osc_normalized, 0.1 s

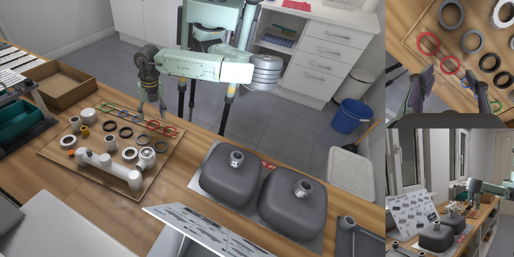R 517 -133 75, 0 0 -100, 63 -78 0, 69. Base. Camera 1087 167 659, -68 -15 -72, -29 95 7

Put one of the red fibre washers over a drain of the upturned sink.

[0.008, 0.002, -0.026, 0.000, 0.000, 0.043, -0.16, 0.000, 0.000, 0.000]
